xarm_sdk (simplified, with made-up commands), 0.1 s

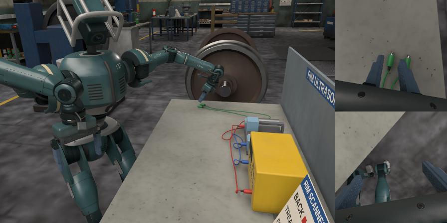R 388 -284 203, 0 0 -100, 0 -100 0, 110. L 81 674 58, -45 -14 -88, -30 95 0, 27. Base. Camera 1073 -591 633, -66 65 -38, 71 71 -2
right.set_servo_cartesian([387.8, -283.9, 202.6, -180.0, 0.0, 0.0])
right.set_gripper_position(850)
left.set_servo_cartesian([80.8, 673.8, 57.8, -179.8, -28.4, -162.6])
left.set_gripper_position(211)
base.move(0.0, 0.0, 0.0)

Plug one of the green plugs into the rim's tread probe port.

right.set_servo_cartesian([387.9, -283.8, 202.7, -180.0, 0.0, 0.0])
left.set_servo_cartesian([80.8, 673.8, 54.8, -179.9, -28.3, -162.7])
base.move(-0.1, 0.0, 0.0)
